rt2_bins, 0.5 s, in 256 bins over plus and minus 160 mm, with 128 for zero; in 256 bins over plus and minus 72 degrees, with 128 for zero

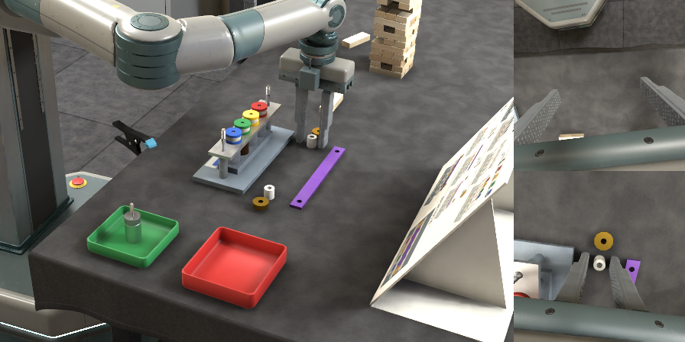R 660 -133 17, 0 0 -100, 100 -9 0, 34. L 455 147 151, 0 0 -100, 0 100 0, 128. Camera 1017 -1491 843, -27 79 -54, 94 34 2

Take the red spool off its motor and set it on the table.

0 129 128 158 128 128 128 188 128 128 128 128 128 128 0
